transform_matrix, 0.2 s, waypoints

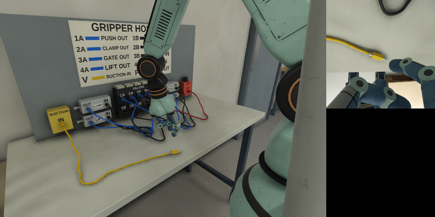R 340 41 96, -7 -22 -97, -36 -90 23, 33, tips 0 28 102, 20 11 146, -19 11 147. Base. Camera -83 405 413, 72 -58 -37, -63 -78 -1
matrix: 0.930 -0.362 -0.069 0.340 -0.368 -0.904 -0.219 0.041 0.017 0.229 -0.973 0.096; gripper: 0.033; thumb: 0.000 0.028 0.102; index: 0.020 0.011 0.146; middle: -0.019 0.011 0.147
base: 0.000 0.000 0.000

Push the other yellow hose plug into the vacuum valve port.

matrix: 0.923 -0.373 -0.094 0.335 -0.384 -0.896 -0.224 0.035 0.000 0.243 -0.970 0.083; gripper: 0.032; index: 0.019 0.011 0.147; middle: -0.020 0.012 0.147
base: 0.000 0.000 -0.001
